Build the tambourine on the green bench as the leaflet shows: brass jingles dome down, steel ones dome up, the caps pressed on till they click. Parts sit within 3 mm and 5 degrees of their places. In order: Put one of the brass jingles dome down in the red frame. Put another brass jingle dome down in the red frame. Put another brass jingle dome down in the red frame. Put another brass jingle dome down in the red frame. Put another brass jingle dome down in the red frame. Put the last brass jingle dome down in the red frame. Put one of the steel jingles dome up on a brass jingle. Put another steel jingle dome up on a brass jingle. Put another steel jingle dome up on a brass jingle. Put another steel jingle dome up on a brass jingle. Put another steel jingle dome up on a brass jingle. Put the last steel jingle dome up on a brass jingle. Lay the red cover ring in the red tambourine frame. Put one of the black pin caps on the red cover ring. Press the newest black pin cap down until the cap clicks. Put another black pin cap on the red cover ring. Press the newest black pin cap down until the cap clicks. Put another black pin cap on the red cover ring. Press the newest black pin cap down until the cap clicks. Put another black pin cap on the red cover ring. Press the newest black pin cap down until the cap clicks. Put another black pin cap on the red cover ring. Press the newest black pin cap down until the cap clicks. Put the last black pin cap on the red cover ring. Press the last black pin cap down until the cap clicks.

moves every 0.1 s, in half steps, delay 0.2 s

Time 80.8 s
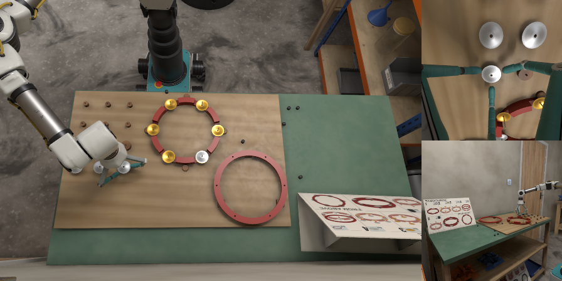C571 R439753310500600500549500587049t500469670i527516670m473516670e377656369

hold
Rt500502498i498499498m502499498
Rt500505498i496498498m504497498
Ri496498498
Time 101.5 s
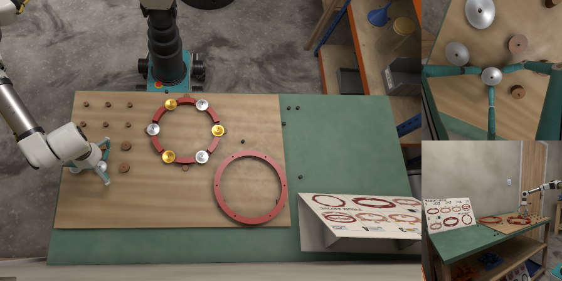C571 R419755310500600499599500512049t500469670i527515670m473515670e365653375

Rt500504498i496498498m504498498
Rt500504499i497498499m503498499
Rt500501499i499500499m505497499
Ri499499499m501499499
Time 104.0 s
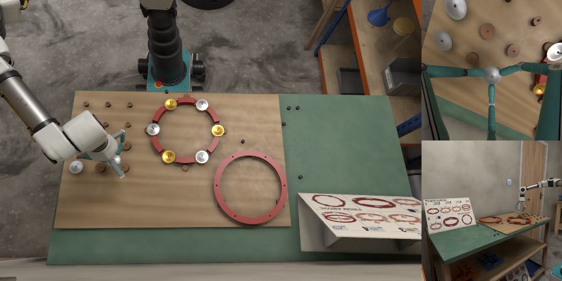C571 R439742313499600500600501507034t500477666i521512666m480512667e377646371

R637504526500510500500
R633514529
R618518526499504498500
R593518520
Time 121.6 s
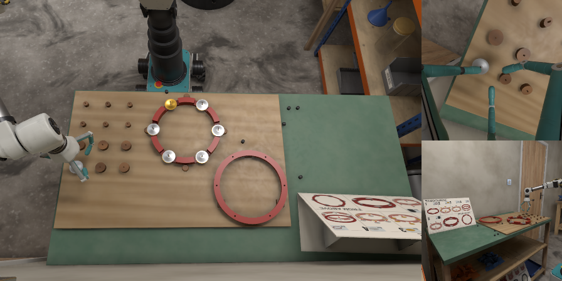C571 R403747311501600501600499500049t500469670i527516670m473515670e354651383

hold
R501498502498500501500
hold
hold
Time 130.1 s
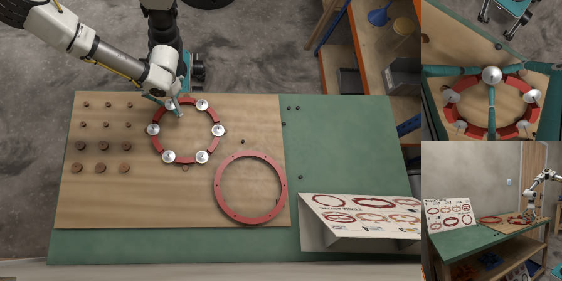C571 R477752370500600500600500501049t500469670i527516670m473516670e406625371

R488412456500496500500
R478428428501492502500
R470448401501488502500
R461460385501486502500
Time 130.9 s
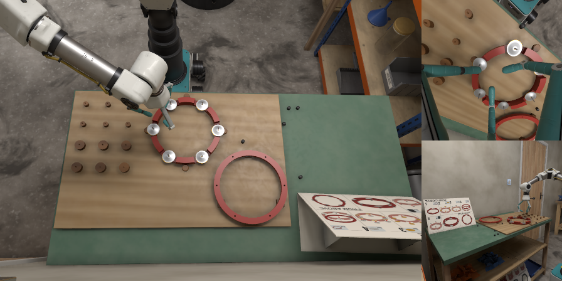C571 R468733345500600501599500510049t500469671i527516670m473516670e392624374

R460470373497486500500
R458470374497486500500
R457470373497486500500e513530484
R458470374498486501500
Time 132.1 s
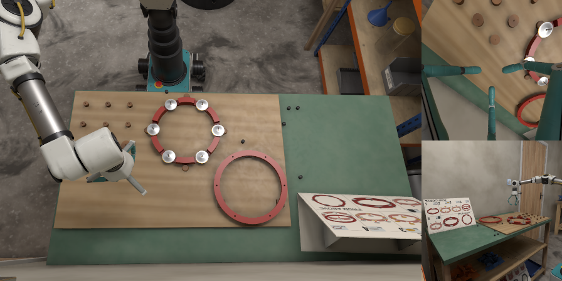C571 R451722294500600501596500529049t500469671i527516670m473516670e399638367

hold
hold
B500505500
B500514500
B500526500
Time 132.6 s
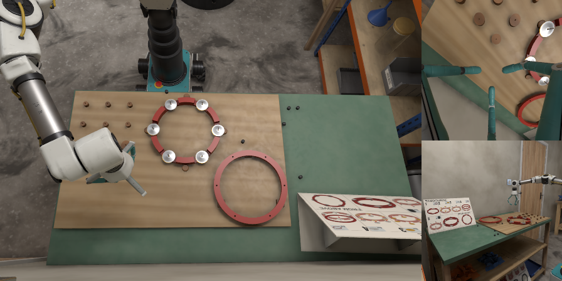C571 R451722294500600500596500529049t500469671i527516670m473516670e400638367

B500536500
B500546500
B499553500
R504498502 B499560500
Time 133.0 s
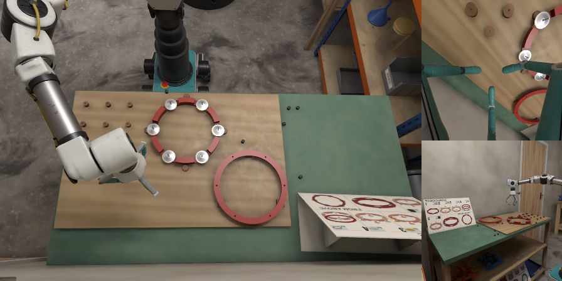C571 R464722294500600500596500529049t500469671i527516670m473516670e414638367

B499565500
B500569500
B500571501
B500571501
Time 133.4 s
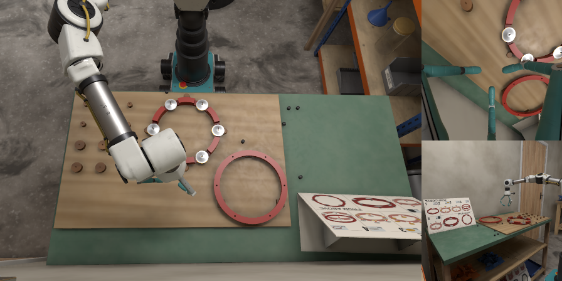C571 R491722294499600500596501529049t500469671i527516670m473516670e440638367

B499570500
B499568500
B500564500
B500558500
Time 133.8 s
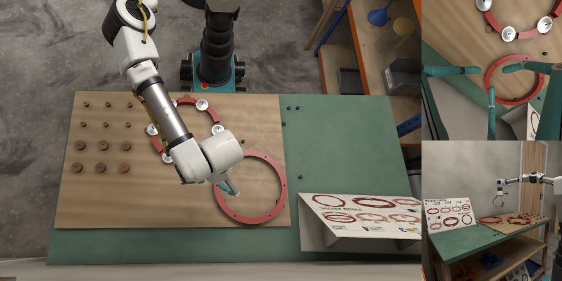C571 R520722294499600500596501529049t500469671i527516670m473516670e469638367

B500551500
B499542501
R497496503499500498500 B500533501
R497498503 B500523500
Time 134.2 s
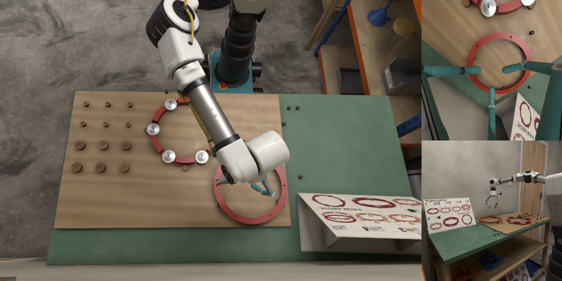C571 R542722294499600500596501529049t500469671i527516670m473516670e489638367

B500512500
hold
hold
hold
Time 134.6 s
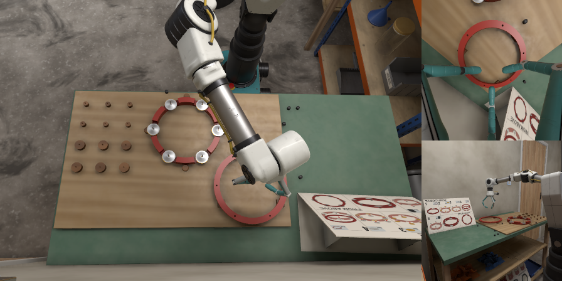C571 R549722294499600500596501530049t500469671i527516670m473516670e495638367

hold
hold
Rt500499501i501500501m499501501 B500500500
R504498502t500485509i512507509m488507509
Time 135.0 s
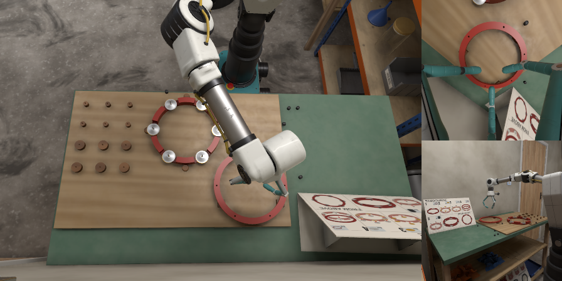C571 R547722294500600500596500530049t500469671i527516670m473516670e495638367

Rt500454519i538522519m462522519
R500498503t500432515i562536514m438536514
Rt500434503i558533503m442533503
Rt500455493i541524493m459523493
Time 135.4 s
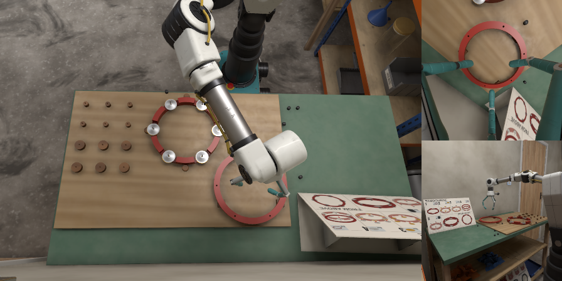C571 R547722294500600500596500530143t500421690i567538690m434539690e495638367

Rm481511493
hold
Ri502501499m498501499
R501500502t500504501i497498501m503498502
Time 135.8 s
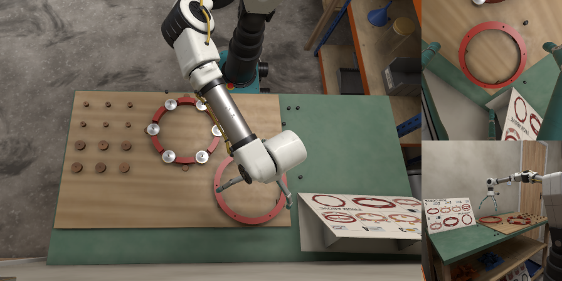C571 R547722294500600500596500530175t500376683i608562683m393562682e495638367

R503514503t500510505i491495505m509495506
R503532503t500513507i490494507m511494508
R504550505t500512508i491495507m509495507
R504560502t500510507i491495508m509495507
R505564503t500512507i489494508m511494508
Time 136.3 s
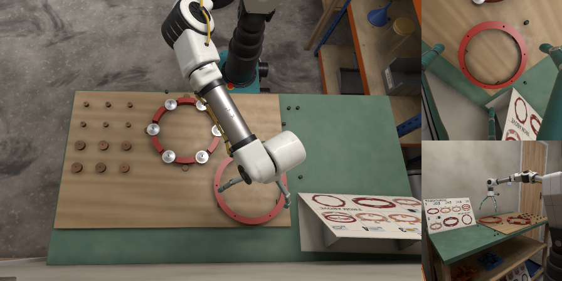C571 R547725294500600500596500530175t500388689i599557688m402557689e495640367

R505562503t500512507i489493508m511494508
R504558505t500501500i497498501m502499500
R503548503t500512504i482490506m517490505
R503532503t500502501i497499501m503498501
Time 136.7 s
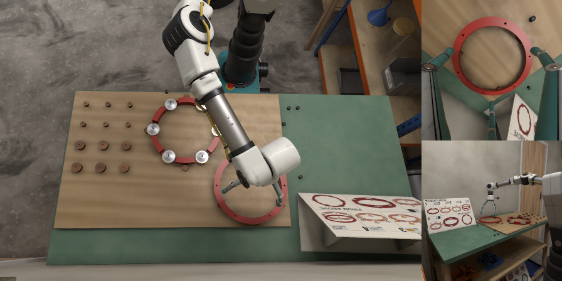C571 R548736295500600500596500530175t500402699i586550698m414550698e495645365

Rt500501502i499500502m499500502
Rt500498499i505502499m495502499
Rt500501500
hold
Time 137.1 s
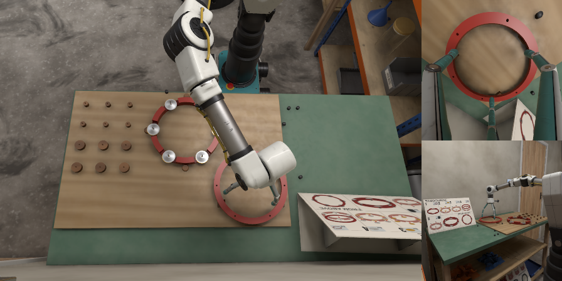C571 R548741295500600500596500530175t500404700i582548700m417548700e496648365

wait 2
R501514502
R503528503
R503540503
R503540503t500497499i502502499m498502499
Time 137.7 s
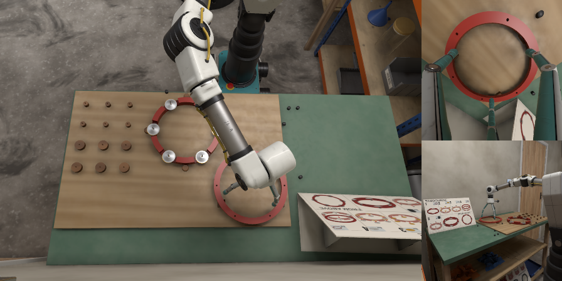C571 R548742294500600500596500530175t500406700i582547700m418547699e496648365

R501530502500500500500t500491496i507505496m493505496
R501520502t500486493i512507493m488507493
Rt500485490i514508490m486508490
Rt500486491i513507491m486508491
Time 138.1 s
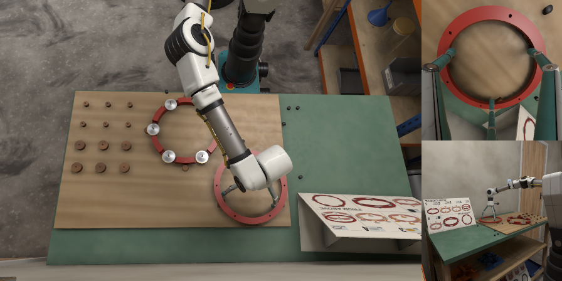C571 R548749295500600500596500530175t500399696i587550697m414550697e496652364

Rt500484490i515509489m484509489
Rt500482490i518511489m481511489
Rt500480490i520513488m479513488
Rt500478490i522515487m476515487
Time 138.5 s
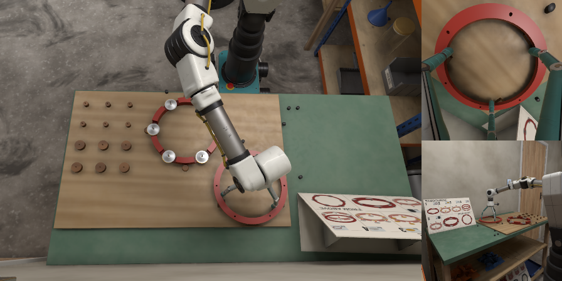C571 R548749294501600500595499530175t500398692i586548694m414548694e496652364

Rt500476489i525516486m474517485
Rt500474487i527518484m472518483
Rt500472487i529520483m470520482
Rt500470485i532521481m467522480
Ri534523479m465523478
Ri536524477m463525476
Ri538526475m461526474
Ri540527472m459527472
Ri541528471m458528471
Rt500469484i542528470m457528470
R503498503i543528469m456528469
hold
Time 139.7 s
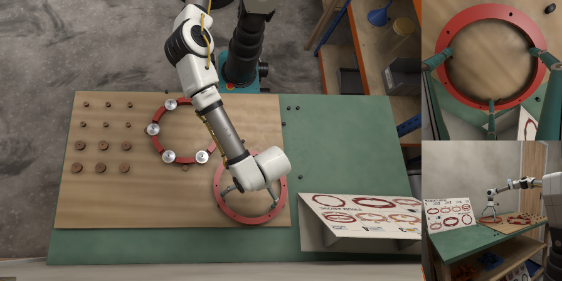C571 R548749294500600500596500530175t500399693i586549694m414549694e496652364

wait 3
R503478503
R501458504
R495434507
R485424517
R465438533
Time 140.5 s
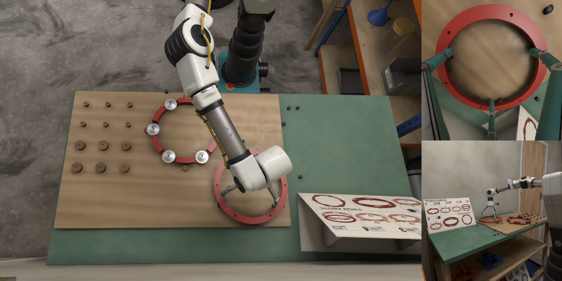C571 R548746295500600500595500530175t500399694i586550694m414550694e495650365

R446458554
R421480574e396458537
R405492589e379472544
R397498598e366488554
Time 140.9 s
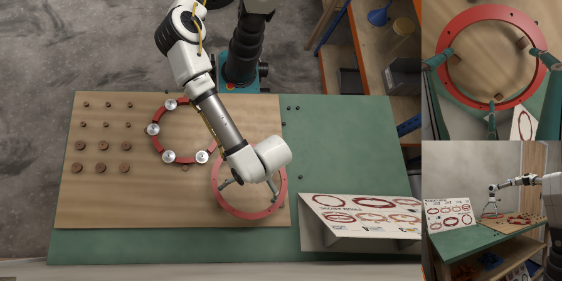C571 R542737300500600500596500530175t500400694i586550694m414550694e484642369

R395500599e370496558
R395500599e376494566
R395502599e381500572
R396502601e379518576
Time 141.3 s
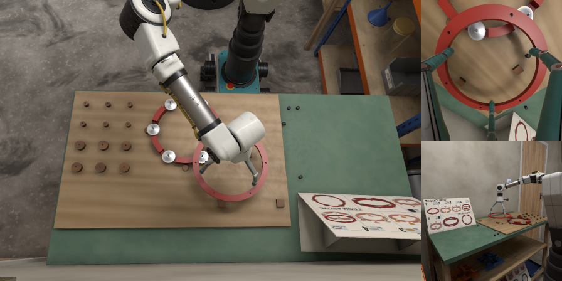C571 R526737315500600499596500530175t500400694i586550694m414550694e463638378

R395504599
R395502597i544526469
R400500593
R417500579e417532582
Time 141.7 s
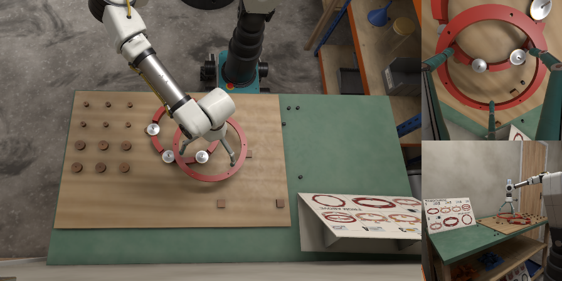C571 R508738331500600499596500530175t500400694i586550694m414550694e443641392

R439500562e436538564
R465500536
R484498518
hold
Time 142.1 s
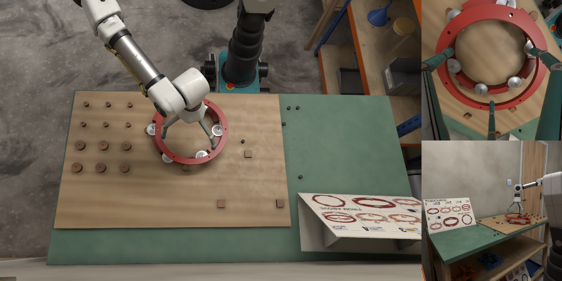C571 R495738343501600499596500530175t500400694i586550694m414550694e432645404

R503496503m456526468
hold
Rm456526469
hold
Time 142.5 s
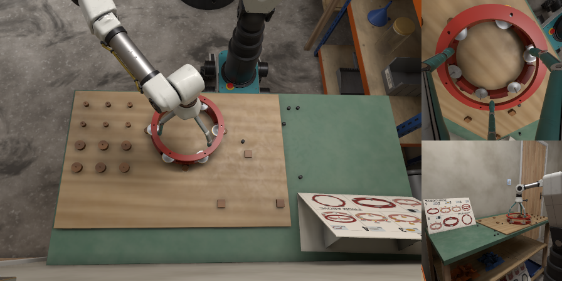C571 R494739344500600500596500530175t500399694i586550694m414550694e431646405

hold
R500498503
R495500504m455526469
R494504505
R492506506
R492508506
R494508505m455525468
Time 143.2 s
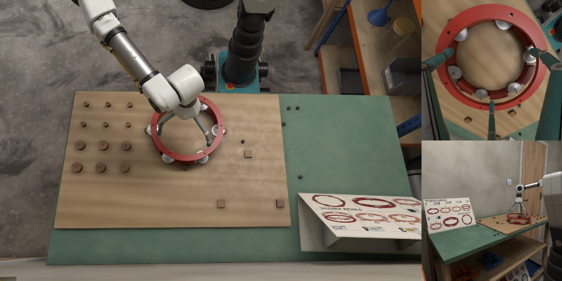C571 R493739345500600500596500530175t500399694i586550694m414550694e431646406

R497510503
R500510503i544526468
R501512502
R501512502
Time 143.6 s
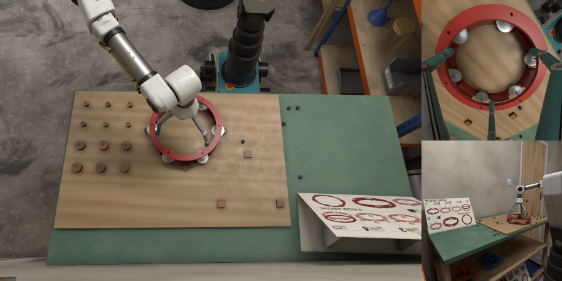C571 R492741345500600500596500530175t500399694i586550694m414550694e430647406

R501512502
R501512502i544525469
R503508503
hold
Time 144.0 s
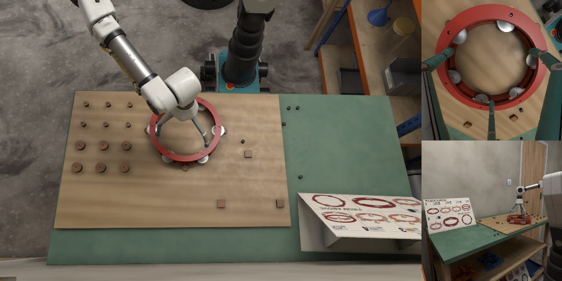C571 R491744345500600500596500530175t500399694i586550694m414550694e430648406

hold
hold
hold
hold
hold
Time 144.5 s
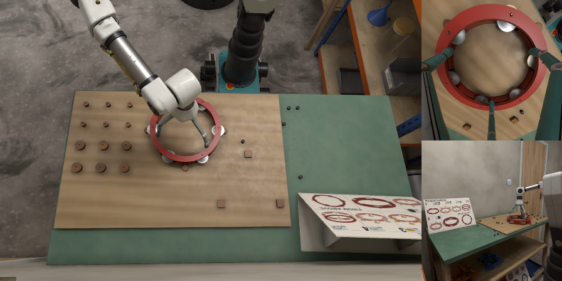C571 R491745345500600500596500530175t500399694i586550694m414550694e430648406

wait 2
R501498502
R501500502t500480492i527515485m472516485
Rt500494500i510505498m490506498
R503500503t500500503i503501502m497502502
Rt500504504i500500503m500499503
Rt500506503i495497503m504497503
Rt500516504i481489506m519489506
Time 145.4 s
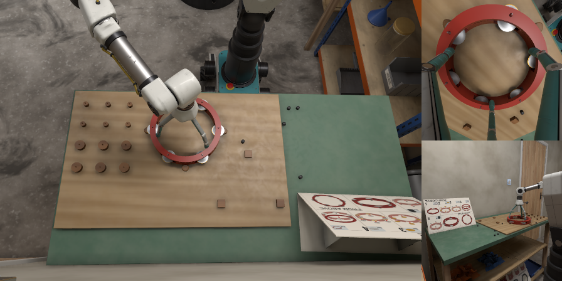C571 R491745345500600500596500530175t500399697i586550697m414550697e430649405

Rt500536508i456475509m544475509
Rt500499500i502501500m498501500
Rm483510496
hold
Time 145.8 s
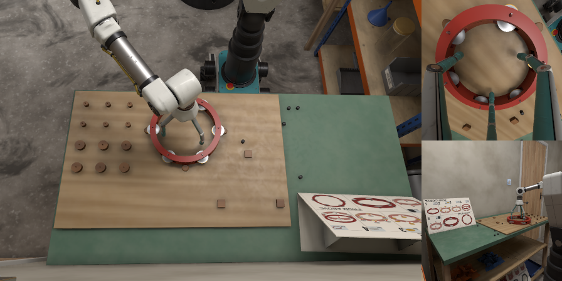C571 R492745345500600500596500530126t500424704i557533705m443533706e430649405

hold
Rt500499500
R501494502
R501482502
R503462500
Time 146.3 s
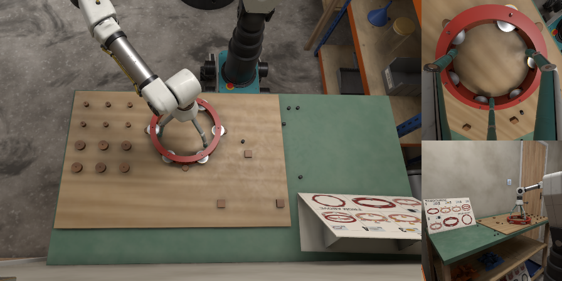C571 R491745345500600500596500530175t500406699i581547700m419547700e430649406

R503438500
R501422502
R501424502
R503436503e497476512
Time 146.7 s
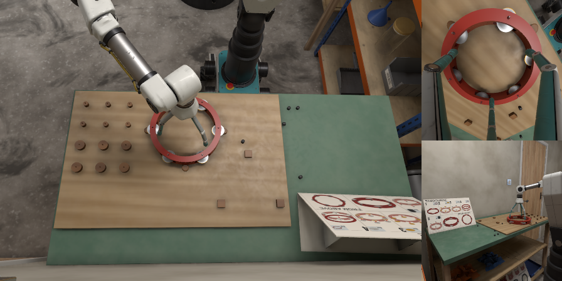C571 R491738345500600500596500530175t500406699i581547700m418547700e430647407

R503458503
hold
hold
hold
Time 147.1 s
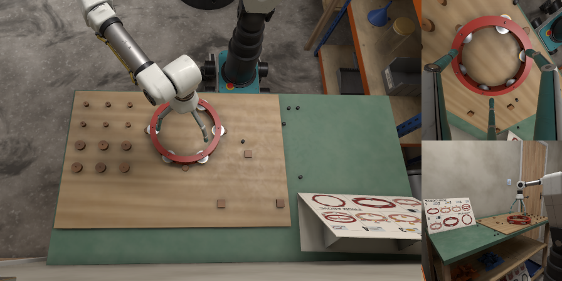C571 R492730345500600500596500530175t500406699i581547700m418547700e430643408

hold
hold
hold
hold
Rt500499500i501501500m499501500
Rt500498500i502501500m498501500
Ri502501500
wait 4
R499498506t500503500i497499500m502499500
R497498512500498500500t500509500i493496500m507496500
R493500521500496500500t500512500i490494500m510494500
R490500529500492500500t500512500i491494500m509495500
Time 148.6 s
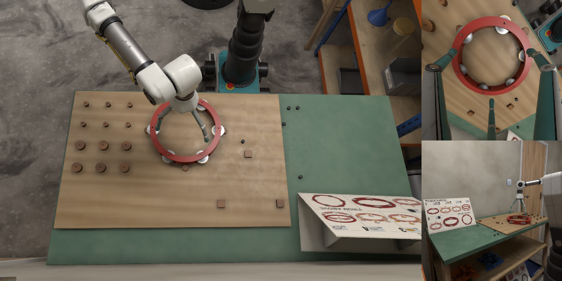C571 R491730346500600500596500530175t500406700i581547700m418547700e430643409

R486502537500490500500t500512500i491494500m509495500
R482502545500488500500t500512500i491495500m509495500
R478504553500486500500t500511500i491495500m509495500
R475504556500484500500t500512500i490495500m509495500
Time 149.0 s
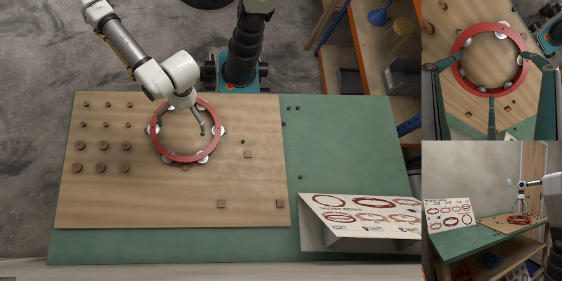C571 R490730349500600500594500533148t500421700i570540700m429541700e428644411

R475504558500484500500t500512500i490495500m509495500
R475504558500484500500t500512500i490495500m509495500
R477504557501484502500t500512500i490494500m509495500
R477506557501482502500t500512500i490494500m509495500
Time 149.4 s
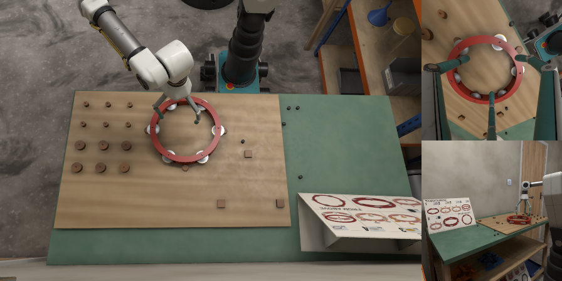C571 R485731359500600500591500542115t500439700i556533700m443533700e421649422

R477508554501482502500t500512500i490494500m509494500
R478510553500482500500t500512500i490494500m509494500
R478514553t500512500i490494500m510494500
R478518553t500512500i490494500m510494500
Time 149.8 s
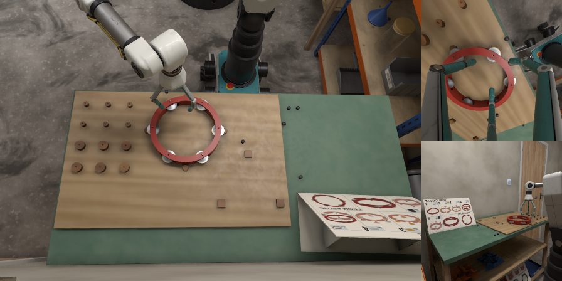C571 R481733367500600500586500550086t500455700i543525700m454526700e417653431

R477526552t500512500i489494500m511494500
R479530550t500512500i489494500m511494500
R481532546t500513500i489494500m511494500
R483532542t500511500i489493500m511494500
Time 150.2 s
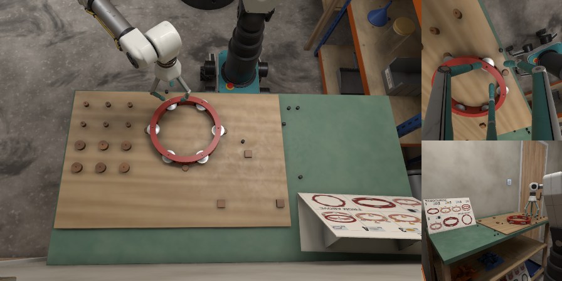C571 R478735375500600500584500554059t500469700i532519700m465520700e415658438

R488528536t500506500i489493500m512493500
R490524529t500503500i495497500m510494500
R492516522i496498500
R495510517t500504499i495497498m504498498
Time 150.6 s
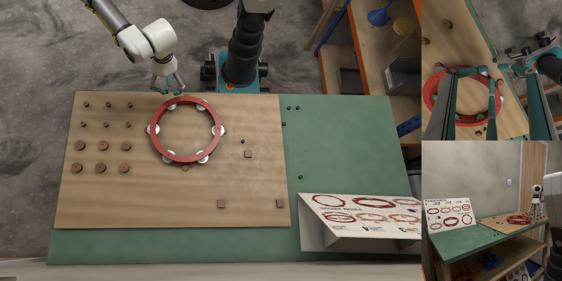C571 R474741382500600500584500554025t500483700i516509700m482511700e413663447

R499504511t500500499i498499500m501500500
Rt500499500
hold
R501498502
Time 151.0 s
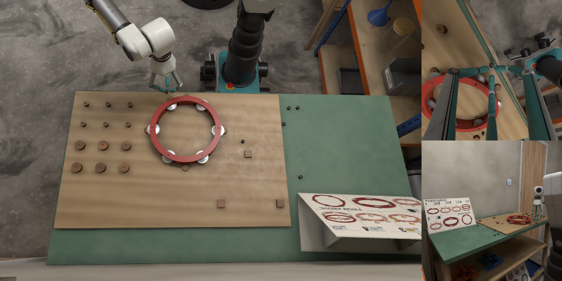C571 R473743384500600500584500554017t500485699i513507699m486508699e413665450

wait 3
R497510503
R493524503
R491534502
R494532502
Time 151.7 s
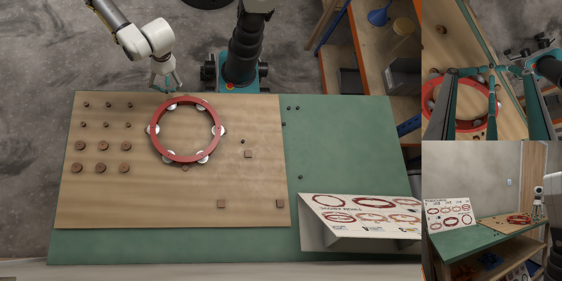C571 R473744385500600500584500554019t500484699i514508700m486508700e413665450

R500522500
hold
hold
Rt500503500i497498500m503498500
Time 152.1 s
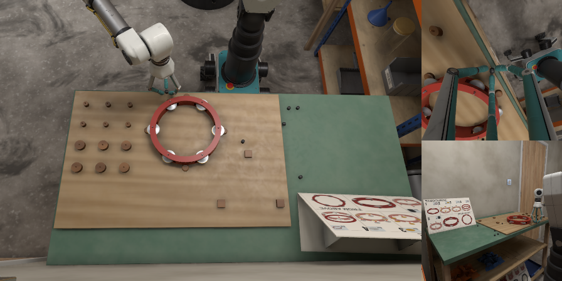C571 R472750385500600500584500554019t500484699i514508700m486508700e413666450

R503498503t500505500i495497500m505497500
Rt500505500i495497500m505496500
Rt500505500i495497500m506496500
Rt500501500i497499499m503498499
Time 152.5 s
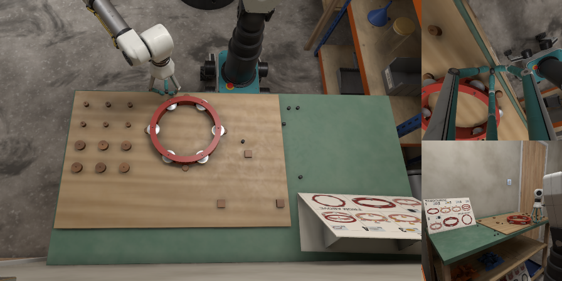C571 R472750385500600500584500554014t500487700i511506700m488507700e413666450

Rt500505498i493496497m509495496
Rt500506497i491495496m510495495
Ri492495496
Rm508495497
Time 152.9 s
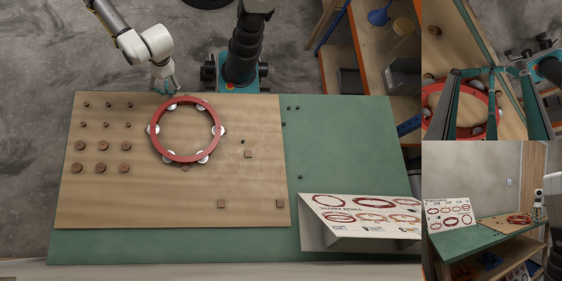C571 R472750385500600500584500554009t500489700i509505700m490506700e413666450

hold
hold
R501478502
R503456500
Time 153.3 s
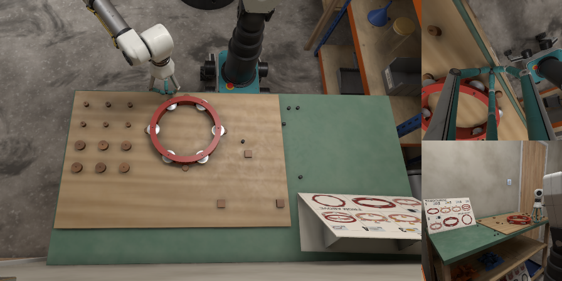C571 R472750385500600500584500554008t500489699i508505699m491506700e413666450

R506426495
R510412484
R522426454
R534454427
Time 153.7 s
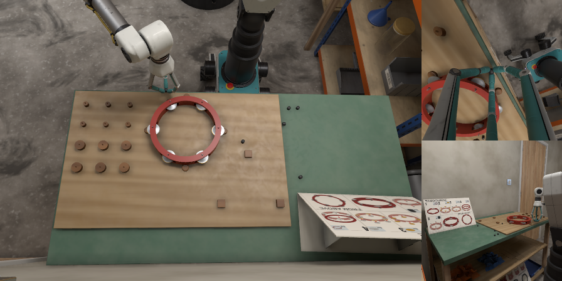C571 R472743384500600500584500554008t500489699i508505699m491506700e413665450

R537482419
R532496431e519464421
R520500461e511478456
R512500483
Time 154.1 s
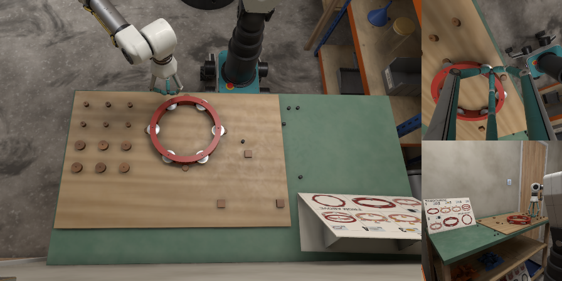C571 R476736373500600500584500554008t500489699i508505699m491506700e416658436

hold
R503498500i494495498
hold
hold
